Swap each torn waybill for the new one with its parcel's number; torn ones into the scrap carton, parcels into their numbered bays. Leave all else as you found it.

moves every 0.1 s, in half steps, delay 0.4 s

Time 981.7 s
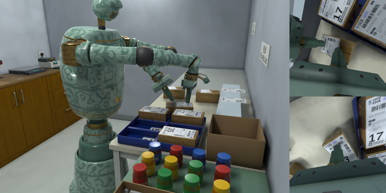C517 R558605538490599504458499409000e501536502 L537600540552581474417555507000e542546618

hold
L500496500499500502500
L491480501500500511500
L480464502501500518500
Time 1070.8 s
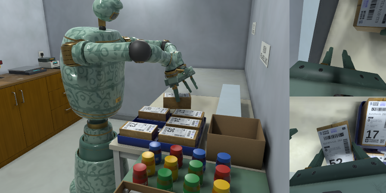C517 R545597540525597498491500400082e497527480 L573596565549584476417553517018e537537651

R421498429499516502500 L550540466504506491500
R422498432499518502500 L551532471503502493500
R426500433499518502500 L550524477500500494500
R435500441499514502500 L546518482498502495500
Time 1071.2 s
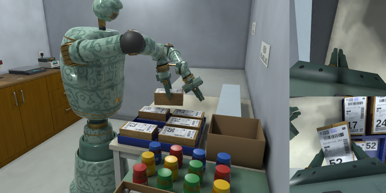C517 R532590528525597496481501402082e491517469 L584607555553582479422557526000e541543637

R455498462499510502500 L531510489
R477498482 L515504495499500497500
R490500494e494490498
hold
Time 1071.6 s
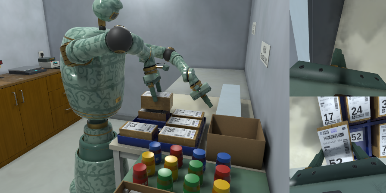C517 R516590514523597493469501405082e481513454 L595615549557580479425560528000e542548627

hold
R484498459 L510498497
R471502423 L518498492
R468518420 L520498489
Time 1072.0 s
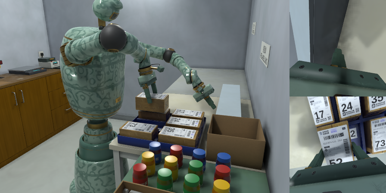C517 R512590510522597492466500406082e476512450 L598616548558579478426562528000e542549625

R473538439498502499500 L521498491
R487554469 L524498495
R497564490 L532500491
R503568497 L537500489
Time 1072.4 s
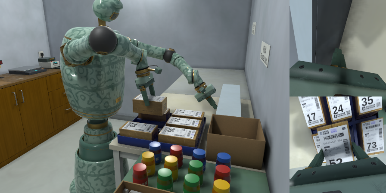C517 R508591499523597492466501406082e468513443 L601616547558579478426562528000e542549623

R504564500 L539500490
R504542500 L539502490
R504518500502500501510 L539502490
L531504493
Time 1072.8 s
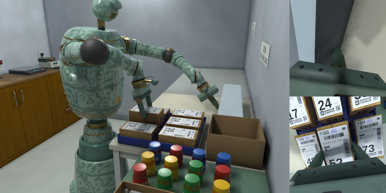C517 R505603494523597491465500406082e462522437 L604615546557579478426561528000e542549620

R503502499500500500500 L519504497499498497510
R503500499 L496498505501500498507e503490510
R503494499 L478486511501500498504
R503466499 L458480518
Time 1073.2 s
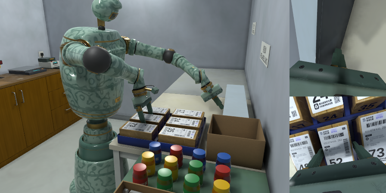C517 R505611494523597492465500406092e464529438 L609615544557579478426561528000e542550615

R502438501 L452472522499500502518
R499424502 L454464529500500504500
R493422501 L455456536502500505522
R480420507 L457446541502500505500
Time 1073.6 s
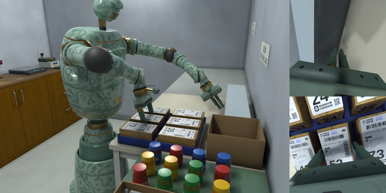C517 R506610493523597491465500406092e464528437 L606614545557579479426561529011e543548617

R465420512 L459440544501500507521
R459420516 L460436546501500507500
R460426514 L461438547501500507521
R475454509 L465442544502500505500
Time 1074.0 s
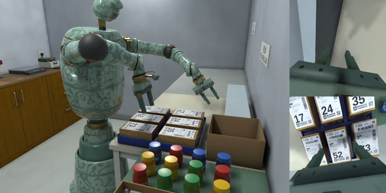C517 R505593493523597492465500406092e461518437 L596605552555581479424559529048e543543628

R490484503 L467448538502500505500e488462536
L479466526502498505500
L488482513
hold
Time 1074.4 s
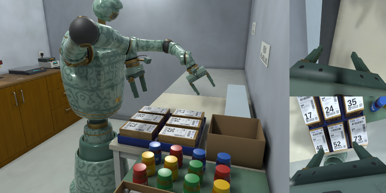C517 R497576496523597492465500406092e455506437 L588592562552583480422555529090e541536641

hold
hold
hold
hold
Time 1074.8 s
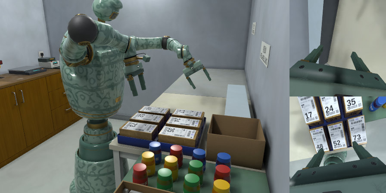C517 R497576496523597492465500406092e454504437 L584585567550585481421553529090e539530647

hold
hold
hold
hold
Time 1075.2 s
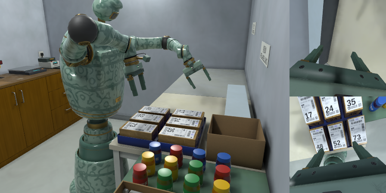C517 R497576496523597492465500406092e454504437 L584585567550585481421553530090e539530647

hold
hold
hold
hold
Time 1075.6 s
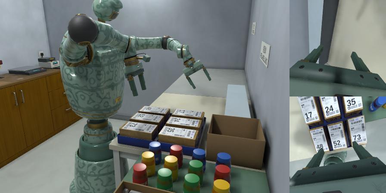C517 R497576496523597492465500406092e454504437 L584585567550585481421553530090e539530647

done
